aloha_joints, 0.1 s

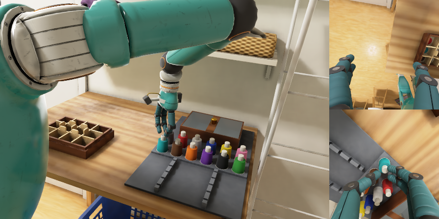R joints 102 75 -109 104 97 -57 5, 468 -304 90, 2 2 -100, 76 65 3, 14, tips 0 -16 145, 12 15 147, -12 15 147. L joints 118 86 -110 111 -75 71 -48, 441 327 209, 0 0 -100, 0 -100 0, 126, tips 0 75 145, 12 -74 147, -12 -74 147. Torso joints 459. Base. Camera -318 -494 498, 90 22 -38, 27 -96 8
[2.066, 1.501, -1.918, 1.929, -1.309, 1.239, -0.838, 1.00, 0.000, 0.075, 0.145, 0.012, -0.074, 0.147, -0.012, -0.074, 0.147, 1.787, 1.302, -1.903, 1.807, 1.687, -0.986, 0.094, 0.11, 0.000, -0.016, 0.145, 0.012, 0.015, 0.147, -0.012, 0.015, 0.147, 0.459, 0.000, 0.000, 0.000]

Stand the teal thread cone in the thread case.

[2.065, 1.501, -1.918, 1.929, -1.308, 1.239, -0.838, 1.00, 0.000, 0.075, 0.145, 0.012, -0.074, 0.147, -0.012, -0.074, 0.147, 1.761, 1.284, -1.905, 1.794, 1.669, -0.964, 0.103, 0.16, 0.000, -0.019, 0.145, 0.012, 0.018, 0.147, -0.012, 0.018, 0.147, 0.459, 0.000, 0.000, 0.000]
